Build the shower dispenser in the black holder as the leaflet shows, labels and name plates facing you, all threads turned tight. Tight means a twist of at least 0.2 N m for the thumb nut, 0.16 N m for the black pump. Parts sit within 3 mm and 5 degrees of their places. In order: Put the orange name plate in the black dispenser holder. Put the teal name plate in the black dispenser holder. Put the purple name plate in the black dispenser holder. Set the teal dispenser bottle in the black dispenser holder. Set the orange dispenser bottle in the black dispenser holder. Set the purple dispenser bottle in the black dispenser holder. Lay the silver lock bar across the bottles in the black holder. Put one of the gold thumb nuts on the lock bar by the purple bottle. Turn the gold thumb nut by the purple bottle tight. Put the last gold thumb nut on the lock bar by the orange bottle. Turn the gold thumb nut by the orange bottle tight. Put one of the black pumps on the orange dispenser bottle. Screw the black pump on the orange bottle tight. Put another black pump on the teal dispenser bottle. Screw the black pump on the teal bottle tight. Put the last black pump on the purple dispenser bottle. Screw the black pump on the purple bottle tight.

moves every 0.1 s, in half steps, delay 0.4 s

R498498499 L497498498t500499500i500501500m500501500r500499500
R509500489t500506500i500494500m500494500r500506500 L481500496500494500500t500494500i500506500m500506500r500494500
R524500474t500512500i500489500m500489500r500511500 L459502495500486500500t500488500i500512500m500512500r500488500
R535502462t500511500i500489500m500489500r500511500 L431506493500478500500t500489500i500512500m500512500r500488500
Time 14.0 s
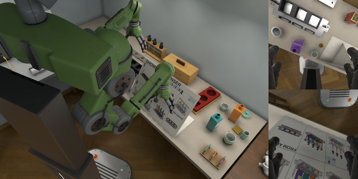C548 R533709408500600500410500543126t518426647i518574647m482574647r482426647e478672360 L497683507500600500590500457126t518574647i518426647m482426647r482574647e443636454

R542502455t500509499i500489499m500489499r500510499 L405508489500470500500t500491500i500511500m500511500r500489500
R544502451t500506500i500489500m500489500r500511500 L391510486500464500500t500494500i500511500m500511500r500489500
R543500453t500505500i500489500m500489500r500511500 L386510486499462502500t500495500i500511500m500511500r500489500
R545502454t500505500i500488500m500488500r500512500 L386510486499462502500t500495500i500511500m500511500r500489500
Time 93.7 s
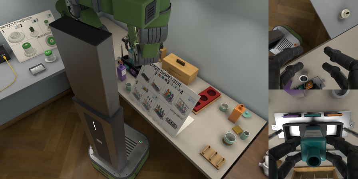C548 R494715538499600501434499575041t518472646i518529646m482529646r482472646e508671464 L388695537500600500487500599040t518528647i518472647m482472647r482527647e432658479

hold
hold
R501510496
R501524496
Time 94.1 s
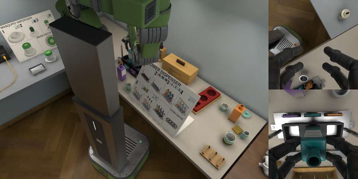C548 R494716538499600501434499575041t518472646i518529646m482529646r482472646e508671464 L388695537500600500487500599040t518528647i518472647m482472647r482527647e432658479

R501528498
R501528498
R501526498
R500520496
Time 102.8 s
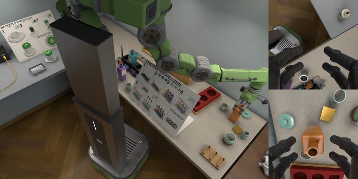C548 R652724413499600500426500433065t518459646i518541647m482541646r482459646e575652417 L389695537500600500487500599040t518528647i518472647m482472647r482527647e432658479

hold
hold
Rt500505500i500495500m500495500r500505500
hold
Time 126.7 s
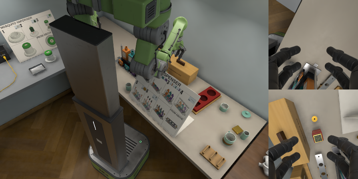C548 R565704499499600501412499453056t518464646i518536647m482536647r482464646e526669438 L425701576499600499533501594050t518533647i518467647m482467647r482533647e431658502

R572492412498510499500 L606512497501520498500
R565494407499512497500 L607512500501520498500
R558494402499512497500 L608514498501522498500
R553494400498510499500 L605516495501522498500
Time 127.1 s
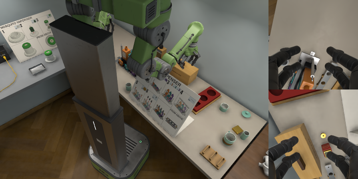C548 R584703483499600501408500460056t518464646i518536647m482536647r482464646e530667435 L449704577499600500548501588050t518533647i518467647m482467647r482533647e437660504

R548494396498510499500 L602522489501520498500
R544494395498510499500 L600528484501518498500
R537494392498510499500 L595536476501514498500
R530492392498510499500 L589544469501512496500
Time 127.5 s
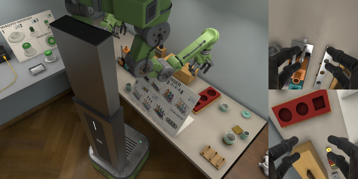C548 R597701463499600501405500468056t518464646i518536647m482536647r482464646e533666430 L472707577499600499561501579050t518533647i518467647m482467647r482533647e444661507

R525492390498512499500 L581552460501510496500
R521492388498512499500 L573560453501508498500
R519492387499510497500 L565566452501506498500
R518490389496510499500 L556572453501504498500
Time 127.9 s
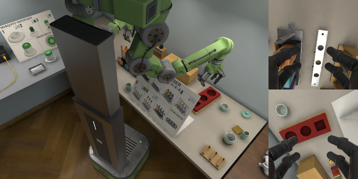C548 R606700441499600501403499475056t518464646i518536647m482536647r482464646e535663426 L493714574499600499571501571050t518533647i518467647m482467647r482533647e453662509

R516490395496510499500 L540576462501504498500
R516488406498508499500 L524576477
R510492427498506499500 L509562488
R505492453498504499500 L500544496
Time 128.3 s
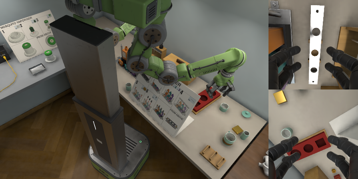C548 R612699417500600501401500483056t518464646i518536647m482536647r482464646e538661420 L509728564499600499575501567050t518533647i518467647m482467647r482533647e459666507

R500496478 L496522500
R498496493
hold
hold
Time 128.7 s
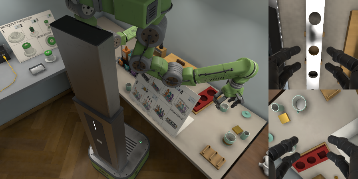C548 R615697399500600501401500489056t518464646i518536647m482536647r482464646e543659415 L515742560499600499576501565050t518533647i518467647m482467647r482533647e461670505

hold
hold
R495498502
hold
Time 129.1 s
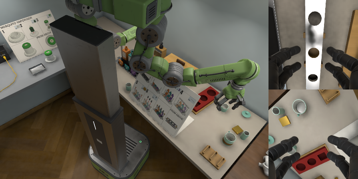C548 R615697397500600500401500489056t518464646i518536647m482536647r482464646e544658414 L514744560500600500576501566050t518533647i518467647m482467647r482533647e461670505

hold
R496498500
hold
hold
L497512501e500514500
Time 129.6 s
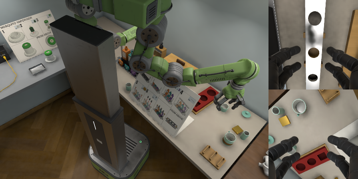C548 R615697397500600500401500489056t518464646i518536647m482536647r482464646e544659414 L514744560500600500576501566050t518533647i518467647m482467647r482533647e461670505

L497526503501500498500
L497528503
L499520504
L496514499
hold
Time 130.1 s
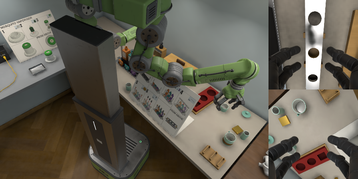C548 R615697397500600500401500489056t518464646i518536647m482536647r482464646e544659414 L514745560500600500576500566050t518533647i518467647m482467647r482533647e461671505

hold
R496498499
Lt500497500i500503500m500503500r500497500
Lt500495500i500505500m500505500r500494500
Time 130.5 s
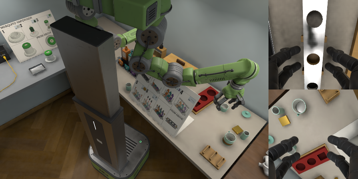C548 R615697398500600500401500489056t518464646i518536647m482536647r482464646e544659414 L514750560500600500575500566050t518533647i518467647m482467647r482533647e461672506

Lt500495500i500505500m500505500
Lt500495500i500505500m500505500r500494500
Lt500495500i500505500m500505500r500494500
Lt500495500i500505500m500505500r500494500
Lt500499500i500505500m500505500r500499500
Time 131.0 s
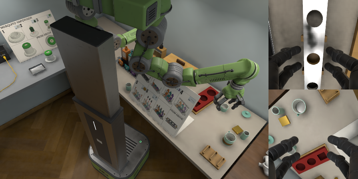C548 R615697397500600500401500489056t518464646i518536647m482536647r482464646e544659414 L514750560500600500576500566045t518531647i518469647m482469647r482531647e461673506

Lt500488496i500517495m500517495r500482494
Lt500476490i500533485m500533485r500466484
Lt500466483i500544474m500544474r500454473
Lt500468484i500543475r500455474
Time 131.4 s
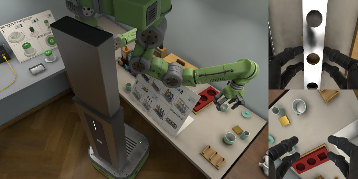C548 R615697397500600500401500489056t518464646i518536647m482536647r482464646e544659414 L514750560500600500576500566035t518526647i518475647m482475647r482526647e461673506

Lm500543476r500456475
hold
Lt500469485
hold
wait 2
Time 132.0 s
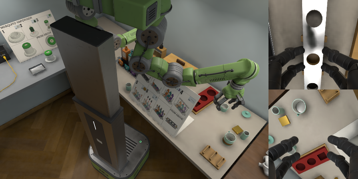C548 R615697397500600500401500489056t518464646i518536647m482536647r482464646e544659414 L514750560500600500576500566031t518523646i518476646m482476646r482523646e461673506

hold
L497496501
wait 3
L496476499
L496448499
L498422499
L498406499
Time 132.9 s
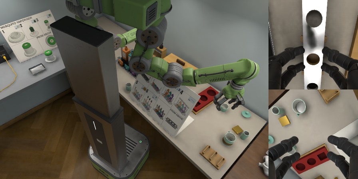C548 R615697397500600500401500489056t518464646i518536647m482536647r482464646e544659414 L514750560500600500576500566031t518523646i518476646m482476646r482523646e461673506

L498392499
L496388499
L486394486499500502500
L472406468
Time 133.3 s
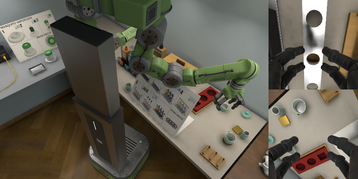C548 R615697398500600500401500489056t518464646i518536647m482536647r482464646e544659414 L514738560501600500575499566031t518523646i518476646m482476646r482523646e460672504

L449440442
L432472425
L425494420
L431502427
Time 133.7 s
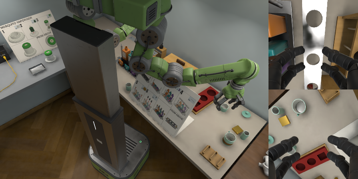C548 R615697398500600500401500489056t518464646i518536647m482536647r482464646e544659414 L512715558501600501575499566031t518523646i518476646m482476646r482523646e459667504

L453514450
L474520473
L489516489
L495506496
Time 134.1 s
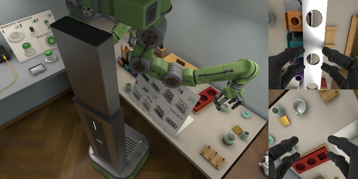C548 R615697397500600500401500489056t518464646i518536647m482536647r482464646e544659414 L499710543501600501576498566031t518523646i518476646m482476646r482523646e448668491

hold
hold
hold
hold
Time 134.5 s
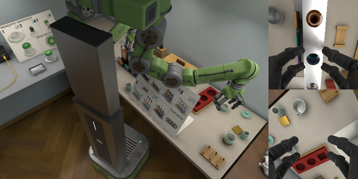C548 R615697397500600500401500489056t518464646i518536647m482536647r482464646e544659414 L494713538500600500575500566031t518523646i518476646m482476646r482523646e441670485

hold
hold
L496500499
hold
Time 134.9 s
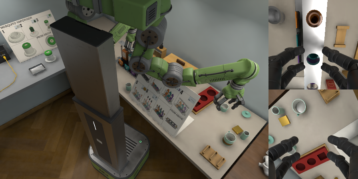C548 R615697397500600500401500489056t518464646i518536647m482536647r482464646e544659414 L494713538500600500576500566031t518523646i518476646m482476646r482523646e441670485

L496498499
hold
L497502501
L497508501
